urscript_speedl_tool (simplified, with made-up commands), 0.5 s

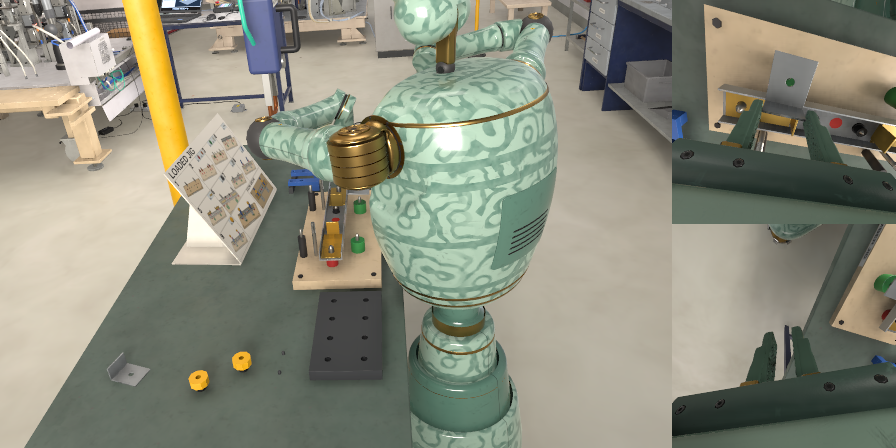R 209 614 1531, 0 100 0, -89 0 -45, 20. L -26 706 1447, 1 100 -1, -6 -1 -100, 49. Base. Camera 1693, -4 50 86, 100 8 0

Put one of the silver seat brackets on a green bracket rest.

right: speedl(in_tool([0.000, 0.000, 0.000, 0.00, 0.00, 0.00]), a=5)
right: rq_move(210)
left: speedl(in_tool([0.001, -0.001, 0.020, 0.02, 0.05, -0.03]), a=5)
left: rq_move(164)
set_base([0.000, 0.000, 0.000])
